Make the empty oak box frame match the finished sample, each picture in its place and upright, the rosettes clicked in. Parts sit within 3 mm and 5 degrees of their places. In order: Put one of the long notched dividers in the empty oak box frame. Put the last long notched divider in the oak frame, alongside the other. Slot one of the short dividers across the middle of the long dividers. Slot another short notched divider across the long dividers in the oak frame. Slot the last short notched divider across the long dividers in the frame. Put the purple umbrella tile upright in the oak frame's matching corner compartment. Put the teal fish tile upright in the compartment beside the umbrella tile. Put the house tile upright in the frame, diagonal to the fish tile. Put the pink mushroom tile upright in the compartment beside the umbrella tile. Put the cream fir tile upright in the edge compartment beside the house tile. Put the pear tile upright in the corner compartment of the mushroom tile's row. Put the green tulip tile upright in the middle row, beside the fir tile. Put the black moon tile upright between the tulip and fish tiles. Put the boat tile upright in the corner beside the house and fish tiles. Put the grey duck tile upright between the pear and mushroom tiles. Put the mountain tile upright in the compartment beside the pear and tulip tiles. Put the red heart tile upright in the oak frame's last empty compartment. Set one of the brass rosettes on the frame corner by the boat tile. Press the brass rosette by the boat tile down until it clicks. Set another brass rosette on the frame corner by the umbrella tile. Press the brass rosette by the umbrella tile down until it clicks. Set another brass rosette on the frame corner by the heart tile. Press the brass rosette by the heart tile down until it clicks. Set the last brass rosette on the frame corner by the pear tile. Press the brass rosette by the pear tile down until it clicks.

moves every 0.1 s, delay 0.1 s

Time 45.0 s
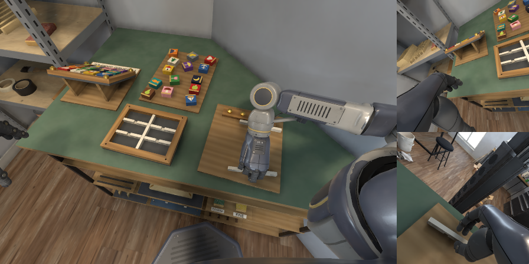C556 R538635304500600500486500401018t515530624i524564626m507563626r490540566l479539559e603571297 L393591295500600500522500403096t515512623i521394624m504394625r487393622l472396602e377591215 E487557

hold
hold
hold
Rt500505500i500494500m500494500
hold
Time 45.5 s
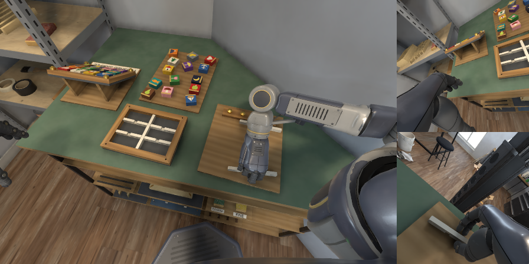C556 R537636304500600500486500401018t515530624i524563626m507563626r490540566l479539559e603572297 L393591295500600500522500403096t515512623i521394624m504394625r487393622l472396602e377591215 E487557

R501501500i500493499m500494499
Rt500504500i500493499m500494499
Rt500499500i500494500m500499500
Rt500504499i499498499m499498499
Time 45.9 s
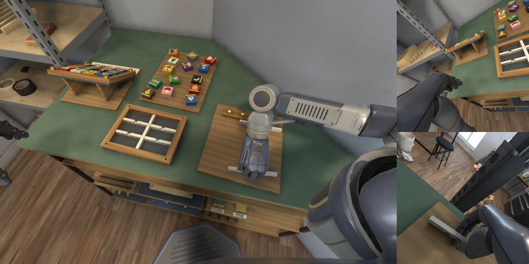C556 R538636304500600500486500401007t515535625i524557626m507557626r490540566l479539559e603572297 L393591295500600500522500403096t515512623i521394624m504394625r487393622l472396602e377591215 E487557

Rt501513496i498496498m499495497r500501498l500501498
Rt502521492i498493496m499492496r500500497l501500497
Rt503522491i498491496m500491495r500500497l501500497
Ri498489496m500490496r500500497l501501497
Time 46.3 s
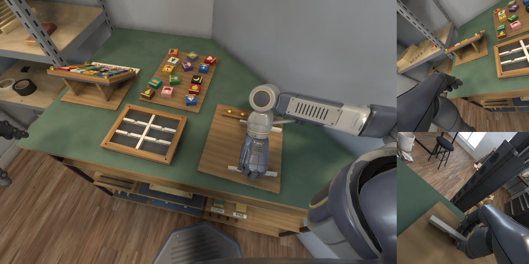C556 R538636304500600500486500401005t515536624i523556625m506556625r490540564l479539557e603572297 L393591295500600500522500403096t515512623i521394624m504394625r487393622l472396602e377591215 E487557

R501495498t502520492m499490495r500500497l501500498
R500486499r500500497l500500498
R496473501500503500500r500500497l500500498
R489461504500507500500e500484506
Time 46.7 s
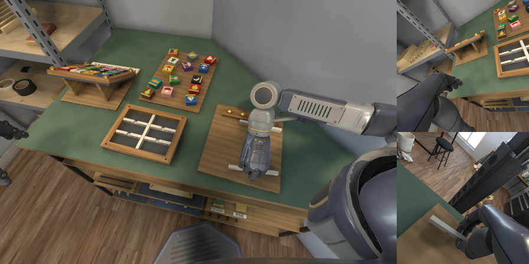C556 R537632304500600500485500401005t515537624i523556626m506556625r490540561l479539554e603571297 L393591295500600500522500403096t515512623i521394624m504394625r487393622l472396602e377591215 E487557

R475465510500516501500r500501497l500501498e495487511
R458482519500527502500e489499515
R447495524500534502500e484507518
R443499525500537502500r500501499l500501499e483508517
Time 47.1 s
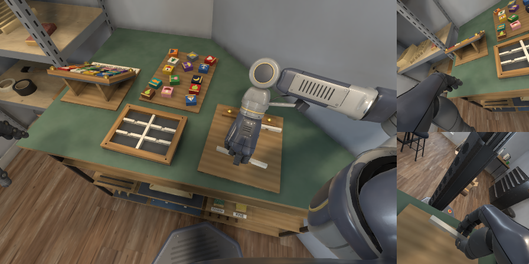C556 R523621311499600500456500410004t515537624i523556626m506556625r490541558l479540552e601567301 L393591295500600500522500403096t515512623i521394624m504394625r487393622l472396602e377591215 E487557

R443499525501538502500e483506516
R443500524502537502500e482503517
R443500524502537502500r499501499e479499519
R443499525502537502500e474493522
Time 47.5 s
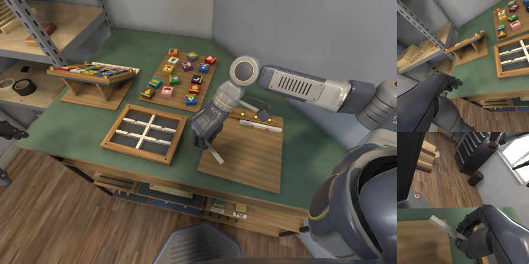C556 R498621322498600502415500447004t515537624i523556626m506556625r490542557l478541551e593569309 L393591295500600500522500403096t515512623i521394624m504394625r487393622l472396602e377591215 E487557

R444500525503537502500
R446500524503536501500
R449501522503533502500
R453507519503530502500
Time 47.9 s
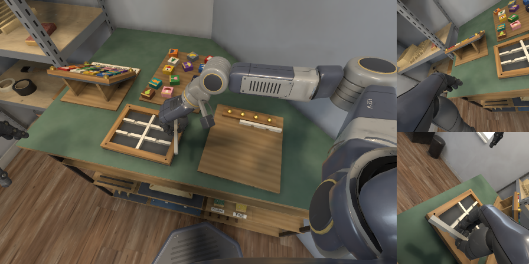C556 R475621333500600506400500499004t515537624i523556626m506556625r490542556l478541551e579563320 L393591295500600500522500403096t515512623i521394624m504394625r487393622l472396602e378591215 E487557

R463513515502524502500e460496515
R480517508502513501500e477506507
R495516502e493511501
R501509500501501501500e497505500
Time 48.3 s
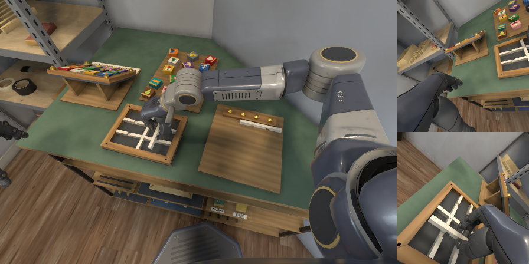C556 R462627339501600508404499527004t515537624i523556626m506556625r490542556l478541551e565562327 L393591295500600500522500403096t515512623i521394624m504394625r487393622l472396602e378591215 E487557

Rt501519493r500501499e500501500
R501500499
hold
R501501499500499500500
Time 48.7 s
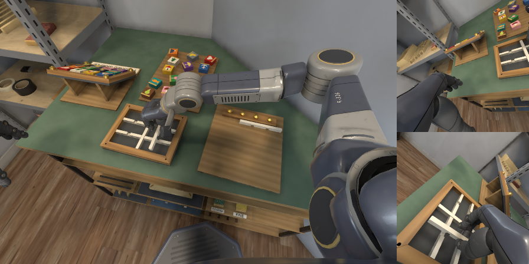C556 R462628339500600508404498527005t514536624i523556625m506556625r490543556l478541551e564563327 L393591295500600500522500403096t515512623i521394624m504394625r487393622l472396602e378591215 E487557

R502504498499498500500
R502506498498498501500
R501507499
R501506500
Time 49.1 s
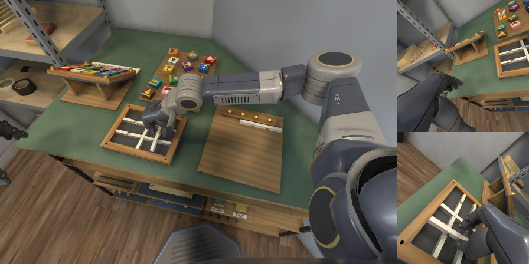C556 R462630338499600506403498525005t514536624i523556625m506556625r490543556l478541551e564564326 L393591295500600500522500403096t515512623i521394624m504394625r487393622l472396602e378591215 E487557

R501504498
R501504498
R501504499498500500500
R501505500497500501500
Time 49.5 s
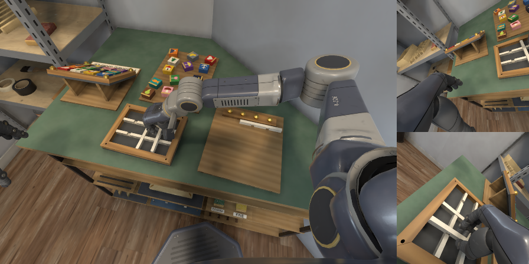C556 R462633338499600506403498525005t514536624i523556625m506556625r490543556l478541551e564566326 L393591295500600500522500403096t515512623i521394624m504394625r487393622l472396602e378591215 E487557

R501506500496500501500
R501507500496500501500
R501506500497500501500
R501505500498500501500
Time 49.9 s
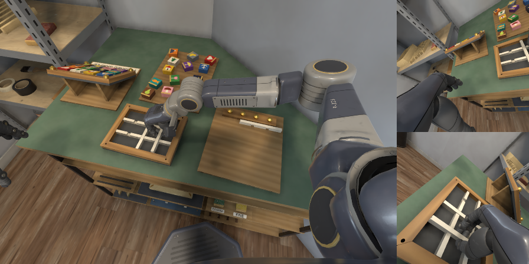C556 R462635339498600500403498525004t514536624i523555625m506556625r490543556l478541551e564568326 L393591295500600500522500403096t515512623i521394624m504394625r487393622l472396602e377591215 E487557

hold
hold
R501497499e499495501
R501490499t503520492m500491496
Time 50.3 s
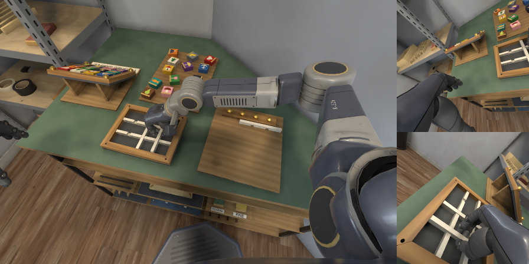C556 R462635339497600499403498525005t514536624i523556625m506556625r490543556l478541551e565569326 L393591295500600500522500403096t515512623i521394624m504394625r487393622l472396602e377591215 E487557

R501484499
R502484499
R501490499
hold
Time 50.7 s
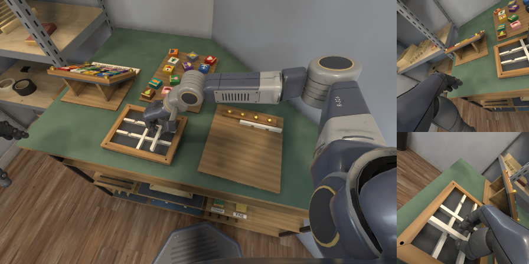C556 R462630339497600499403498525005t514536624i523556625m506556625r490543556l478541551e565566326 L393591295500600500522500403096t515512623i521394624m504394625r487393622l472396602e378591215 E487557

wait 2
R501499499
hold
R502499499
R502499499
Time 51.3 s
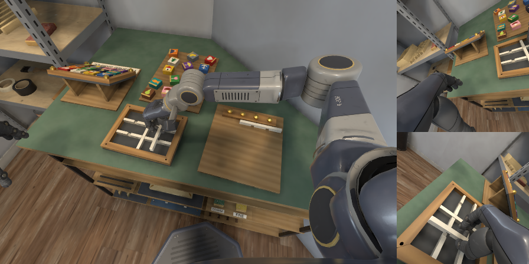C556 R462630338497600499403498525005t514536624i523556625m506556625r490543556l478541551e565566326 L393591295500600500522500403096t515512623i521394624m504394625r487393622l472396602e378591215 E487557

R502499499
hold
R501499499
hold
R501500499503501500500
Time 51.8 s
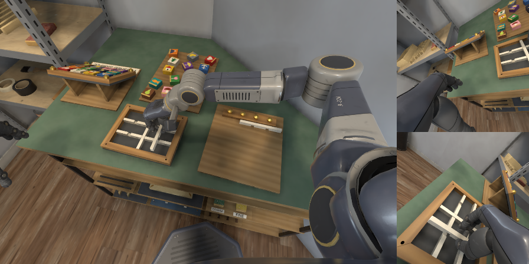C556 R462630338497600499403498525005t514536624i523556625m506556625r490543556l478541551e566566326 L393591295500600500522500403096t515512623i521394624m504394625r487393622l472396602e378591215 E487557

R500502498509503501500
R500504498510503502500e501499500
R500505498e500501500
R501505499
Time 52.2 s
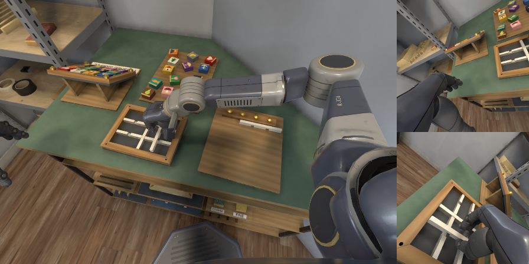C556 R462630338496600508404494528004t514536624i523556625m506556625r490543556l478541551e566565326 L393591295500600500522500403096t515512623i521394624m504394625r487393622l472396602e378591215 E487557

R501504498501500500500
R501504498500500500500
R501505499498500501500
R501506500497500501500
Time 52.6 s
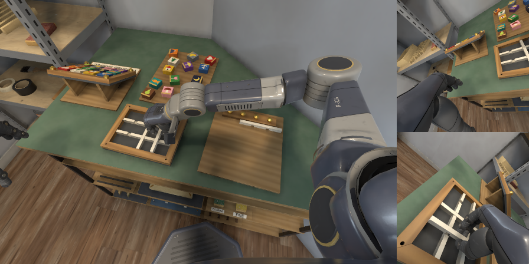C556 R462633338496599510404494528004t514536624i523556625m506556625r490543556l478541551e566567325 L393591295500600500522500403096t515512623i521394624m504394625r487393622l472396602e378591215 E487557

R501506500496500501500
R501506500496500501500
R501505500497500501500
R501503500498500501500
